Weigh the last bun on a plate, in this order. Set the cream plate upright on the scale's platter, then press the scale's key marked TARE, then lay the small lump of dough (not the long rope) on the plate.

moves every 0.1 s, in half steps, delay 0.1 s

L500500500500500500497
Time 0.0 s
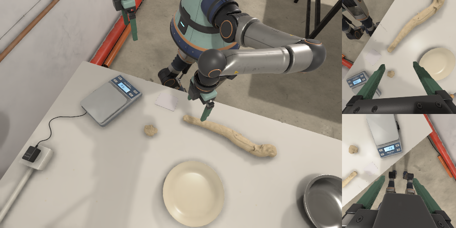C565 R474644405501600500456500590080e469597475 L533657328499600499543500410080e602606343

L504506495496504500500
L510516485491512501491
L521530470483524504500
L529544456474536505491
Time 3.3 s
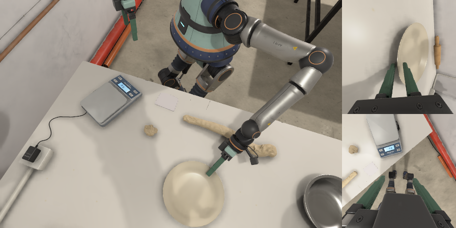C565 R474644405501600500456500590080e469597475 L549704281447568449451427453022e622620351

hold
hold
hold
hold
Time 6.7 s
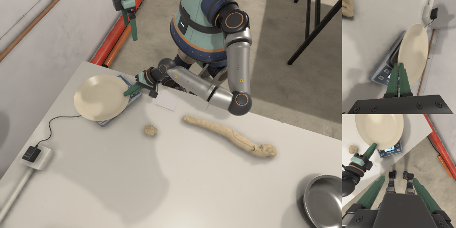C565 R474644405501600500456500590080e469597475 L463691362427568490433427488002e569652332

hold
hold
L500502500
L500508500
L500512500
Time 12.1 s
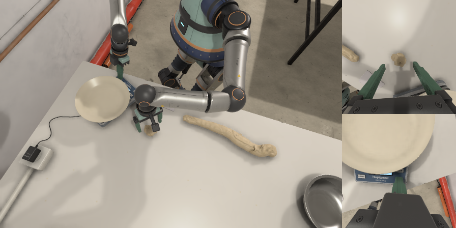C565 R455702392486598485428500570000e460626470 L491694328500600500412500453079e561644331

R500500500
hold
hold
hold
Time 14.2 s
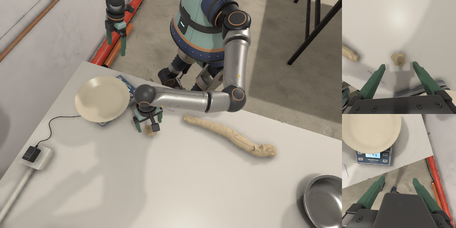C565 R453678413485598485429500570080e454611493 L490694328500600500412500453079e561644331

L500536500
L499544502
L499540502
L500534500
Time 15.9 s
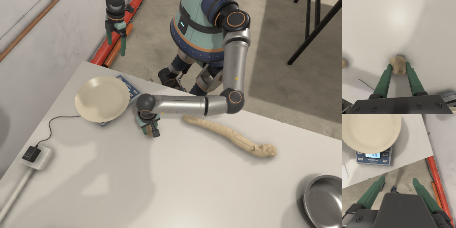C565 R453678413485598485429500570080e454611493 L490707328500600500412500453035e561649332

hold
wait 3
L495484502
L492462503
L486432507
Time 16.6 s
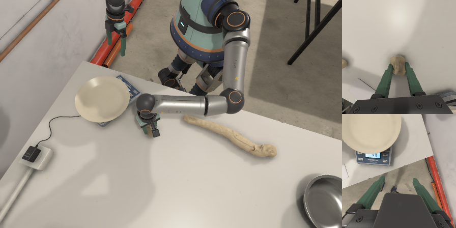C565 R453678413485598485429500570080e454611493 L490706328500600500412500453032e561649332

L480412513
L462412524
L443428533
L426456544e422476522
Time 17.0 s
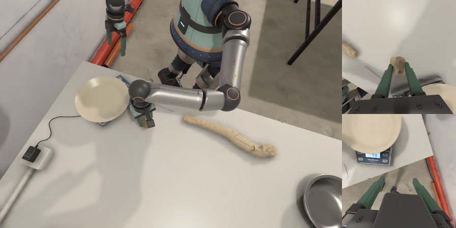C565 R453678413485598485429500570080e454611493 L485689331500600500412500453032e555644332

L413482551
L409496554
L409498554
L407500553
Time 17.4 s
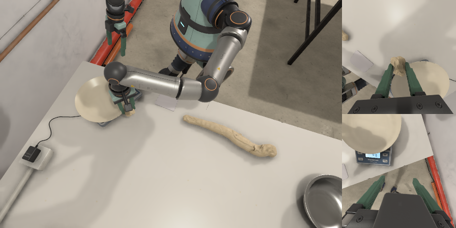C565 R453678413485598485429500570080e454611493 L467683342501600501412501453032e536640339

L407502553
L409510554497500503500
L415520550
L443538533
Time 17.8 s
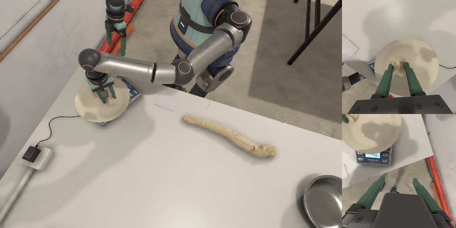C565 R453678413485598485429500570080e454611493 L447684354501600500412501453032e517638355

L471552514
L488550502
L496534500
L500516500
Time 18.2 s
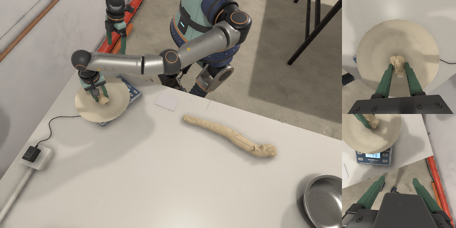C565 R453678413485598485429500570080e454611493 L439694359500600500412500453032e509640365

L500504500500500500497
L500500500500500500496
hold
hold
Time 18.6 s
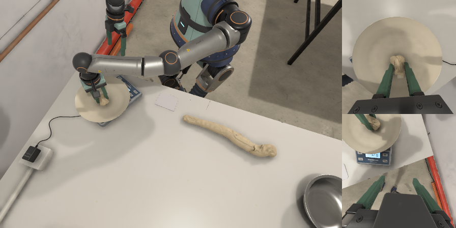C565 R453678413485598485429500570080e454611493 L439696359500600500412500453029e510641365

hold
L501500498500500500532
hold
L500500500
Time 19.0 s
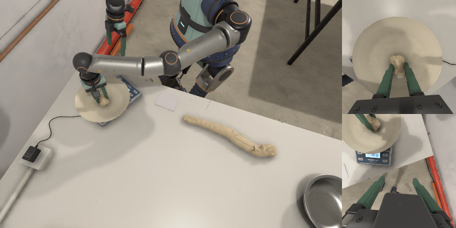C565 R453678413485598485429500570080e454611493 L439696359500600500412500453032e510641365

hold
hold
hold
L500490500500500500504
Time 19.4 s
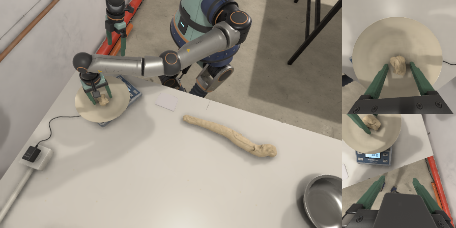C565 R453678413485598485429500570080e454611493 L439696359500600500412500453061e510641365

L502472501
L508446501500500500514
L518420499
Re499500502 L532414489500500504507e531464454
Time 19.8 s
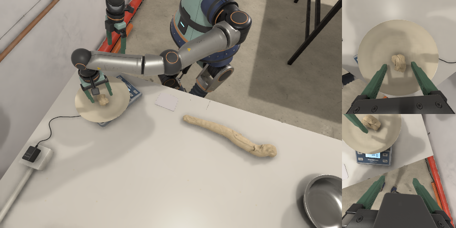C565 R453678413485598485429500570080e454611493 L440690359500600500412500453073e510639364

L551428475498500510500
L567444462497500514500
L576454455496500516500
L571466458497500514500
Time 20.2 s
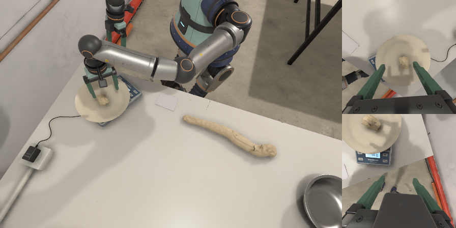C565 R453678413485598485429500570080e454611493 L450673354492600497412492453080e522634349

L555476466496500511500
L534486479498500506500
L515494491
hold
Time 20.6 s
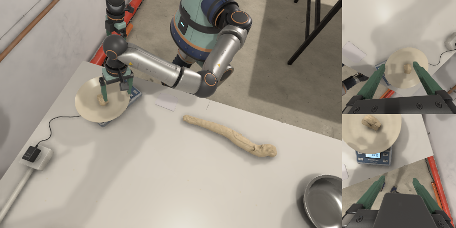C565 R453678413485598485429500570080e454611493 L462667347483598494413483454080e537635339

L500500500500500500500
hold
hold
hold
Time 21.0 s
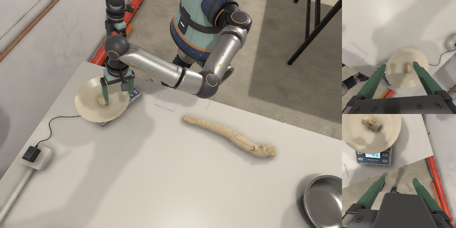C565 R453678413485598485429500570080e454611493 L462667346483598494413483454080e537635339

hold
hold
hold
hold
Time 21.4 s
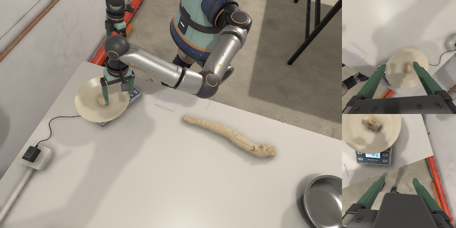C565 R453678413485598485429500570080e454611493 L462667346484598494413483454080e537635339

hold
hold
hold
hold
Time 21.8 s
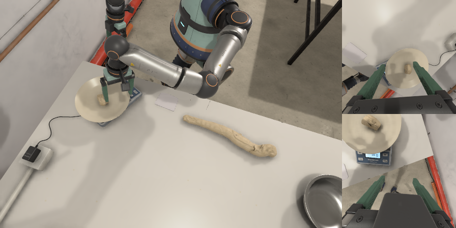C565 R453678413485598485429500570080e454611493 L462667346484598494413483454080e537635339

done
